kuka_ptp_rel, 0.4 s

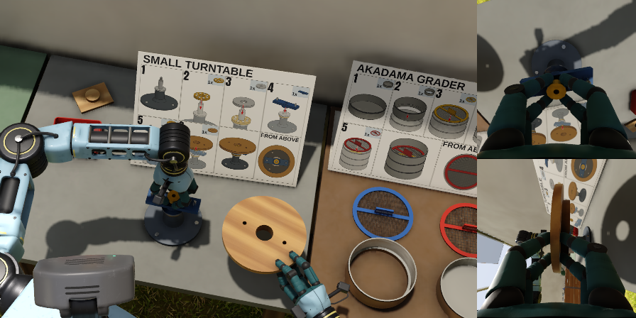R joints -5 29 6 102 122 -63 97, 482 -186 125, 44 89 11, 4 10 -99, 5, tips 19 -11 131, 19 10 130, -19 10 130, -19 -11 131. L joints 95 33 -92 93 -86 90 157, 495 115 121, 0 0 -100, -12 99 0, 8, tips 18 12 131, 19 -12 131, -19 -13 131, -19 13 131. Torso joints 649. Base. Camera -275 -353 1717, 50 21 -84, 49 -87 8

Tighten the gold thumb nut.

R: GRIP(0.0)
L: PTP_REL {A1 -0.06, A2 0.11, A3 0.11, A4 0.20, A5 -0.08, A6 0.00, A7 1.61}
L: GRIP(0.0)
L: SET_thumb({thumb_x 0.1, thumb_y -4.1, thumb_z -2.5})
L: SET_index({index_x 0.0, index_y 6.5, index_z -3.3})
L: SET_middle({middle_x 0.0, middle_y 6.4, middle_z -3.0})
L: SET_ring({ring_x 0.0, ring_y -6.4, ring_z -3.4})
